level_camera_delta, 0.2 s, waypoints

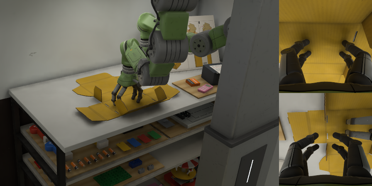R 94 734 1613, 10 99 -13, -78 0 -63, 37, tips 19 -26 147, 18 27 147, -18 27 147, -18 -28 146. L 4 809 1497, -1 100 1, -77 0 -63, 86, tips 18 51 146, 18 -51 146, -18 -51 146, -18 50 146. Base. Camera 826, 3 45 89, 100 -8 0

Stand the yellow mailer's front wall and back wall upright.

R470500530505500503499t500500500i500499500m500499500r500501500 L502516495498501500505t500499500i500496501m500500500r500500501 B500500500
